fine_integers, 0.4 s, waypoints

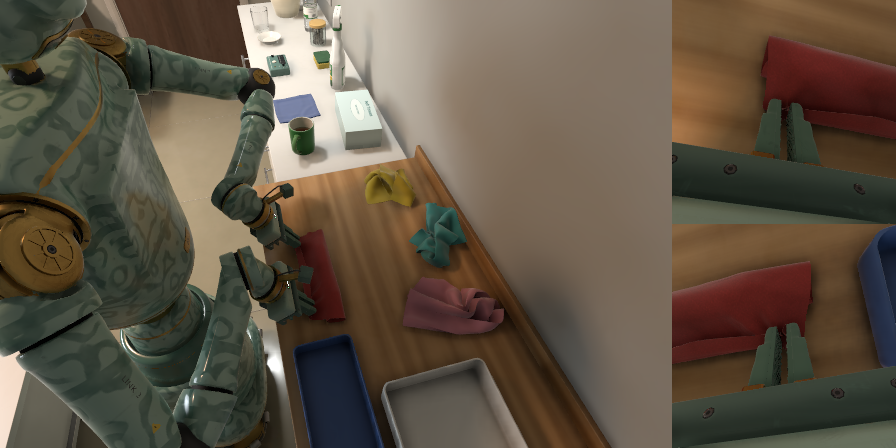R 383 -154 26, 52 2 -86, 4 -100 1, 8. L 376 32 26, 52 2 -86, 3 -100 0, 8. Base. Camera 371 -551 767, 12 63 -77, 98 -20 -1
38321,-15400,2619,-30200,-627,-8422,784,37597,3152,2552,-30135,-415,-8418,805,0,0,0

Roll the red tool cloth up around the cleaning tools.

38387,-15383,2610,-30191,-625,-8454,810,37657,3146,2533,-30133,-419,-8427,828,24,-17,0
